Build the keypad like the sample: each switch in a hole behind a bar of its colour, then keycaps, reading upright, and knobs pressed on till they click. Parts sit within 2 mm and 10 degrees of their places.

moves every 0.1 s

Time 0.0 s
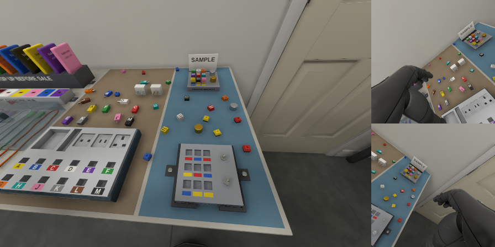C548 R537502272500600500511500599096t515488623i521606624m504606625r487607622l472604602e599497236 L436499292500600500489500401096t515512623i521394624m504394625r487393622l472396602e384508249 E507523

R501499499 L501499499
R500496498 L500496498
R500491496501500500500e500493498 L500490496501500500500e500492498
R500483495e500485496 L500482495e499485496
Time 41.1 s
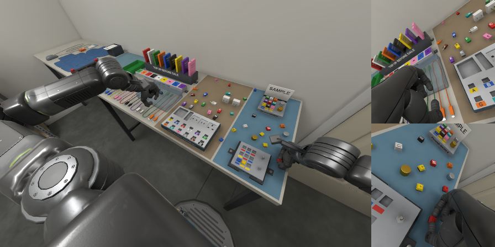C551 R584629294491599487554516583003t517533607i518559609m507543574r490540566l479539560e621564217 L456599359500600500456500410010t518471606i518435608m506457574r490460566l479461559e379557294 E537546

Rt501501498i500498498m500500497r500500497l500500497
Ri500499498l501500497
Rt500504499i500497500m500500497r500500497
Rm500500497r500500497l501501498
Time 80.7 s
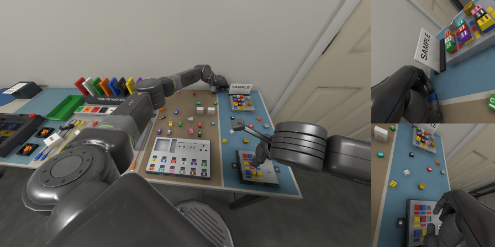C551 R551608290490599487561516578011t518529607i518565608m507543574r490540566l479539559e610554238 L545629409508596526404515477010t518471606i518435608m506457574r490460566l479461559e463574340 E537546

L497499503t499495500i500505500l500500501
L497499504
Lt500496500i501505500
Lt500498500i501506500l499500500
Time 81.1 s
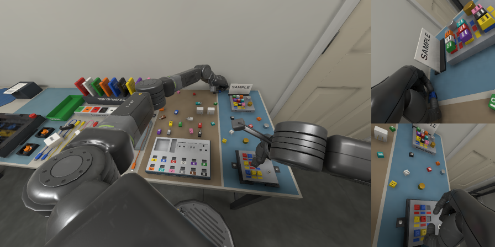C551 R551608290490599488561516578011t518529607i518565608m507543574r490540566l479539559e610554239 L545629410508596526404515477004t517467606i518439608m506457574r490460566l480462559e463574340 E537546

Lt500503500i500501499
Lt500500499i500503498m500500498r500500498l499499499
Lt501499498m500500497r500500497l500499498
Lt501497499i501503499m500500497
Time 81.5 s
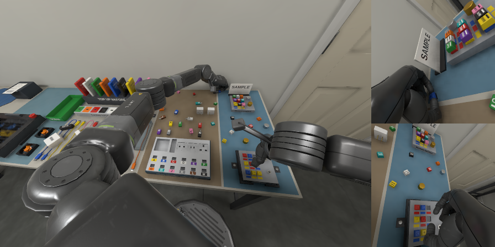C551 R551608290490599487561516578011t518529607i518565608m507543574r490540566l479539559e610554239 L546629410508596526404515477004t518468606i518441607m507457572r490460564l480461557e464574340 E537546

Lm500500497r500500497l500499498
Lt500498499i501504499m500500497r500500497
Lm500500497l499499498
Lm500500497r499499498
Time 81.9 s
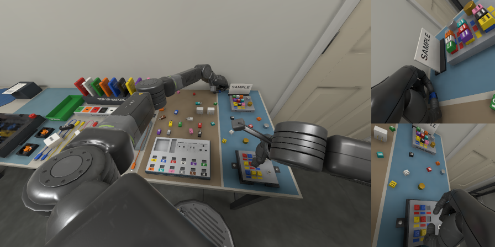C551 R551608290490599487561516578011t518529607i518565608m507543574r490540566l479539559e610554238 L545629410508596526404514477004t518467606i519441608m507457569r491460561l480460554e464574340 E537546

hold
R502499498 L495499502
R505499495 Lm500499499r500499499
R513498488501501499500 L495498502
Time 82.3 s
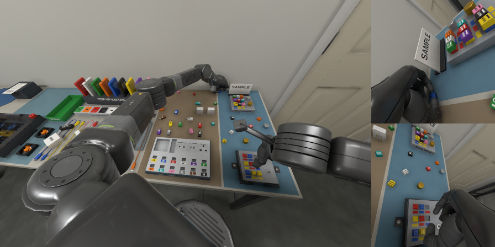C551 R553608289490599488561516577011t518529607i518565608m507543574r490540566l479539559e611554237 L545629410508596525404514477004t518467606i519441608m507456567r490459560l479460553e464574340 E537546

R522497481 L495497502
R534495472501502499500 L496494502
R544494464502503499500 L496489502
R550494458502504498500e526496427 L497478499499500500500
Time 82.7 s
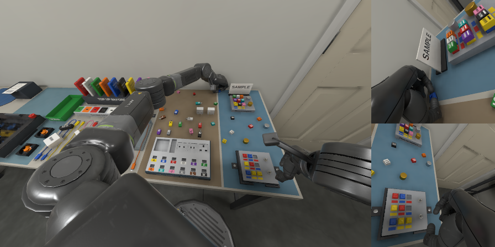C551 R567606277491599490564513576011t518529607i518565608m507543574r490540566l479539559e619554221 L545627410508597525404514477004t518467606i519441608m507456566r490459559l480460553e463573340 E537546

R551494456502503498500e519496419 L498465493500503500500e489482504
R552494456502503498500e511498413 L500458479499510499500e482479505
R553494455502503498500e502501407 L503458459499519499500
R552494456502504498500 L505465444499526500500t499499499i500503498m500500501
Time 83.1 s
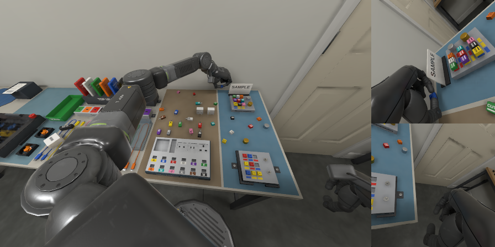C551 R588604260493600494567509573011t518529607i518565608m507543574r490540566l479539559e624554187 L546613399512597523401514494004t518467606i519441608m507456566r490458559l479460554e456566342 E537546

R553493456502504498500 L506472435500530500500
R553494456502504498500 L506481432500532500500i500504498
R553494456501503497500 L507488430499533500500t500498499
R552494457501503497500 L508493431499533500500m500500499
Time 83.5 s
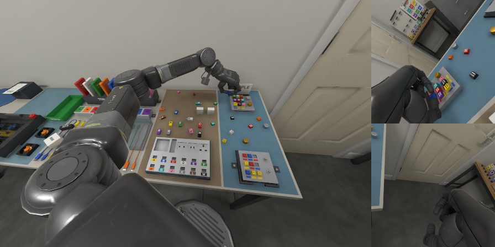C551 R609602243496600496571505570011t518529607i518565608m507543574r490540566l479539559e614556153 L549606373521596516408514536004t517467607i518441608m507456567r490458559l479460554e449566342 E537546

R552494457502504498500 L508497431499534500500e504504500
R552494457502504498500 L508499430499534500500
R549494459502503498500e467505464 L507501431499533500500
R543494464501503497500e474504474 L508503430499534500500
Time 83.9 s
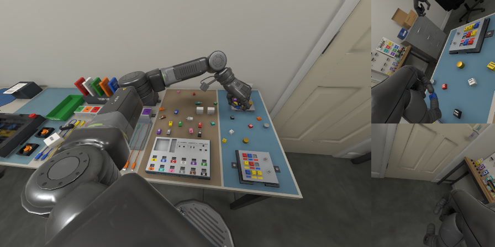C551 R630600226498600499574502567011t518529607i518565608m507543574r490540566l479539559e599557134 L552606345526597505433514573004t517467607i518441608m507456566r490458559l479460554e452567342 E537546

R533495472501502498500e481503482 L508506431499533500500
R521497482e489501490 L508509430499534500500t500499499
R510499491500501499500e495501496 L508511432500533501500t500498498
Re499501499 L508512433500533500500t500499499
